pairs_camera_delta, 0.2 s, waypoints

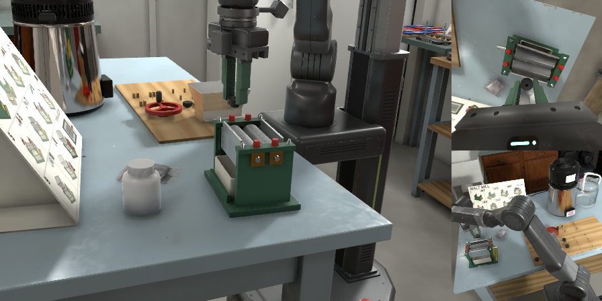R 17 -98 906, -3 93 37, 61 31 -73, 26. Base. Camera 1256, 3 -93 -36

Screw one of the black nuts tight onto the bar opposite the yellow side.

position x=+8 y=+10 z=-51 rotation rx=-0.1 ry=-8.9 rz=-3.3 grip=-26 | base forward=+0 left=+0 turn_left=+0.0
